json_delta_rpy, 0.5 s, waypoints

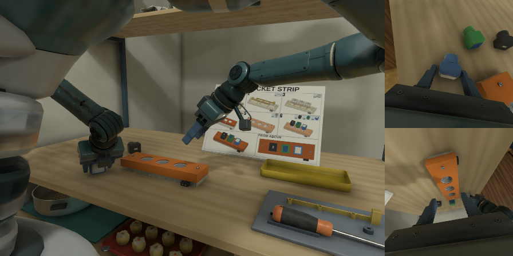R 462 -90 129, 13 63 -77, -98 21 0, 58. L 431 198 25, 47 53 -71, 74 -67 0, 58. Base. Camera -140 -244 281, 95 25 -20, 25 -97 1

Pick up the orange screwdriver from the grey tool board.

{"right": {"position": {"x": -15.3, "y": -24.0, "z": -4.6}, "rotation": {"roll": -3.1, "pitch": 0.8, "yaw": 0.0}}, "left": {"position": {"x": 0.0, "y": 0.2, "z": 20.0}, "grip": 0.60}, "base": {"forward": -0.2, "left": -0.1, "turn_left": 0.0}}
